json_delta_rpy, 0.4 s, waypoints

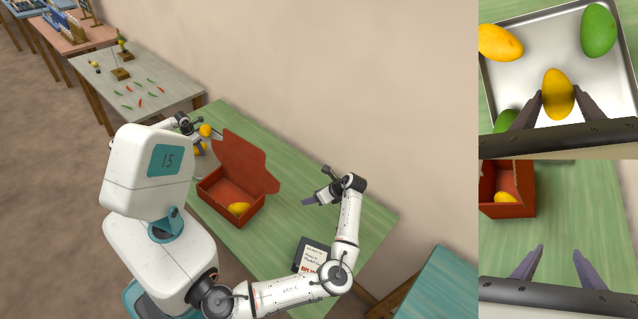R 604 -190 161, 10 49 -86, 98 -19 1, 68. L 546 473 28, 25 -3 -97, -10 -99 0, 68. Base. Camera -59 -411 1046, 50 48 -72, 69 -72 0

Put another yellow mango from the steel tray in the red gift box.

{"right": {"position": {"x": -0.5, "y": -0.1, "z": 0.0}}, "left": {"position": {"x": -17.8, "y": -12.3, "z": 68.0}, "rotation": {"roll": 0.1, "pitch": -0.6, "yaw": 0.5}, "grip": 0.49}}
